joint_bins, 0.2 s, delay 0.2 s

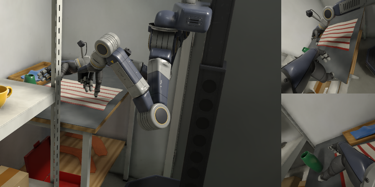R joints -79 50 66 77 -23 -35 47, 566 212 107, 30 81 -50, 94 -35 0, 96, tips 15 -12 123, 21 104 125, 4 106 125, -13 101 123, -28 100 104. L joints 94 41 -48 122 80 -112 -33, 313 334 134, 0 0 -100, -76 65 0, 43, tips 14 -18 124, 24 -76 126, 6 -76 125, -10 -40 66, -21 -39 60. Torso joints 518. Base. Camera -117 1441 569, 20 -92 -34, -96 -25 10

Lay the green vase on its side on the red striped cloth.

134 134 128 106 118 144 134 230 128 132 128 128 128 128 128 127 128 128 126 128 127 125 129 128 128 128 128 128 128 128 116 128 128 128 128 128 128 128 128 128 128 128 128 128 128 128 128 128 128 128
